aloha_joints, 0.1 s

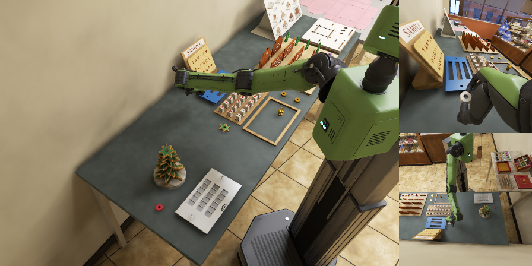R joints 30 42 44 -99 146, 378 -650 103, 11 -34 -93, -98 -19 -5, 13, tips 17 26 106, 18 64 108, 6 44 68, -10 41 61. Torso joints 851. Base. Camera 654 496 1159, -17 -63 -76, -97 25 1
[0.519, 0.740, 0.773, -1.730, 2.555, 0.14, 0.017, 0.026, 0.106, 0.018, 0.064, 0.108, 0.006, 0.044, 0.068, -0.010, 0.041, 0.061, 0.851, 0.000, 0.000, 0.000]

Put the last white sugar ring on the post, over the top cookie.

[0.491, 0.722, 0.914, -1.743, 2.450, 0.12, 0.017, 0.027, 0.106, 0.018, 0.062, 0.107, 0.006, 0.044, 0.068, -0.010, 0.041, 0.061, 0.851, 0.000, 0.000, 0.001]
